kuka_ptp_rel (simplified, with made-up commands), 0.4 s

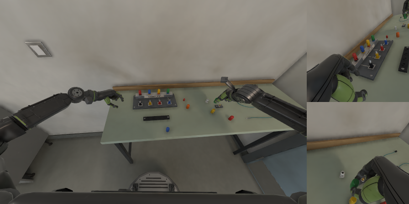R joints 59 71 -67 103 43 -60 91, 541 -400 107, 24 24 -94, 73 -69 1, 6, tips 15 33 124, 15 63 126, 6 45 65, -10 41 58, -21 41 53. L joints 57 62 -71 91 121 -35 -33, 520 219 94, 0 -45 -89, -77 57 -29, 22, tips 15 -21 124, 15 -73 125, 6 -44 74, -10 -40 66, -21 -39 60. Torso joints 474. Base. Camera 101 0 580, 66 1 -75, 1 -100 0

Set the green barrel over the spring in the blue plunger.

R: PTP_REL {A1 3.84, A2 -8.98, A3 -2.26, A4 1.79, A5 -0.41, A6 -2.52, A7 -3.11}
R: GRIP(0.0)
L: PTP_REL {A1 0.11, A2 0.11, A3 -0.01, A4 0.16, A5 -0.05, A6 -0.03, A7 0.16}
SET_torso({t1 -1.1})
